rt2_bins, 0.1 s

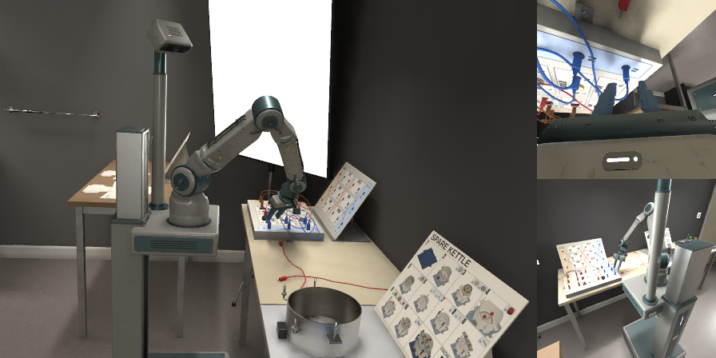R 398 173 102, -29 50 -82, -86 -51 0, 37. Base. Camera 170 -1601 683, 11 97 -23, 99 -9 7

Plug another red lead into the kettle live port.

0 130 119 139 122 124 124 165 128 128 128
